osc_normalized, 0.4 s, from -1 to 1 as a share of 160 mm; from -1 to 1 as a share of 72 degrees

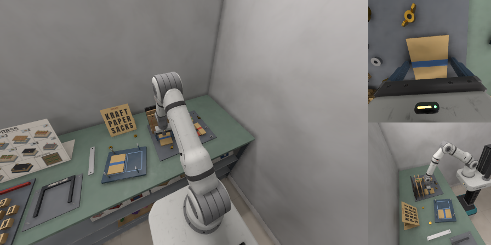R 593 5 884, -1 0 -100, 11 99 0, 109. Base. Camera -2 116 1644, 64 -29 -71, -42 -91 0

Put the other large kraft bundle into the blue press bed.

[-0.003, 0.002, -0.003, -0.003, -0.006, 0.000, -0.53, 0.000, 0.000, 0.000]
